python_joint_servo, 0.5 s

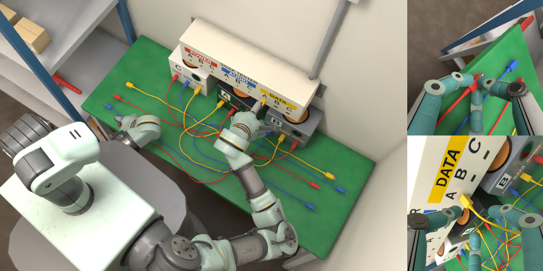R joints 38 26 -55 121 42 -104 -93, 548 -82 239, 74 15 -65, -65 -7 -76, 44, tips 0 -30 146, 26 15 146, -26 15 146. L joints -5 4 -13 103 15 -140 -26, 298 329 15, -7 66 -74, -8 74 67, 9, tips 0 12 146, 13 -3 146, -11 -4 146. Torso joints 485. Base. Camera 60 -323 1372, 27 26 -93, 63 -77 -3
right.servo_j([0.663, 0.452, -0.954, 2.106, 0.740, -1.807, -1.622])
right.gripper.move(0.044)
right.move_thumb(0.000, -0.030, 0.146)
right.move_index(0.026, 0.015, 0.146)
right.move_middle(-0.026, 0.015, 0.146)
left.servo_j([-0.081, 0.078, -0.228, 1.800, 0.269, -2.435, -0.462])
left.gripper.move(0.009)
left.move_thumb(0.000, 0.012, 0.146)
left.move_index(0.013, -0.003, 0.146)
left.move_middle(-0.011, -0.004, 0.146)
torso.move(0.485)
base.move(0.000, 0.000, 0.000)

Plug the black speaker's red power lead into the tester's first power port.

right.servo_j([0.638, 0.467, -0.948, 2.185, 0.765, -1.882, -1.579])
right.gripper.move(0.045)
right.move_index(0.027, 0.016, 0.146)
left.servo_j([-0.087, 0.049, -0.190, 1.879, 0.277, -2.504, -0.500])
left.gripper.move(0.000)
left.move_thumb(0.000, 0.005, 0.143)
left.move_index(0.002, -0.002, 0.141)
left.move_middle(0.000, -0.001, 0.141)
